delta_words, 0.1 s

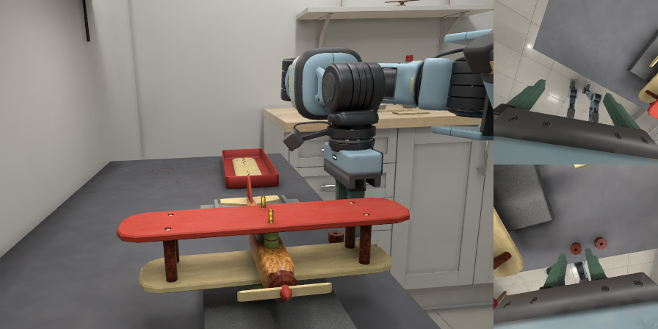R 151 230 571, 0 100 0, -12 0 99, 36. L 219 86 177, 0 100 0, -37 0 93, 110. Base. Camera 288, -1 22 97, 100 3 0

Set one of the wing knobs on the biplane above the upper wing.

R down 8 tipaway 0 L right 0 B500500500
